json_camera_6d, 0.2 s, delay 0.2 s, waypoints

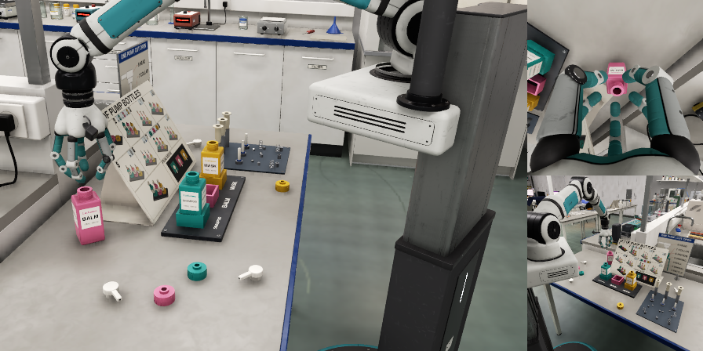R -381 -11 1054, -4 91 42, -91 -20 36, 48, tips 0 -32 147, 30 -10 146, 19 26 146, -19 26 147, -31 -10 147. Base. Camera 633, 4 -91 -42
{"arm": {"position": [-0.381, -0.011, 1.054], "rotation": [-0.408, 0.370, -0.834, -0.912, -0.202, 0.357], "gripper": 0.048, "thumb": [0.000, -0.032, 0.147], "index": [0.030, -0.010, 0.146], "middle": [0.019, 0.026, 0.146], "ring": [-0.019, 0.026, 0.147], "little": [-0.031, -0.010, 0.147]}, "base": [0.000, 0.000, 0.000]}

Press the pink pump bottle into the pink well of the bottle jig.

{"arm": {"position": [-0.406, 0.001, 1.080], "rotation": [-0.388, 0.370, -0.844, -0.921, -0.199, 0.336], "gripper": 0.048, "thumb": [0.000, -0.031, 0.147], "index": [0.030, -0.010, 0.146], "middle": [0.018, 0.026, 0.146], "ring": [-0.019, 0.026, 0.147], "little": [-0.031, -0.010, 0.147]}, "base": [0.000, 0.000, 0.000]}
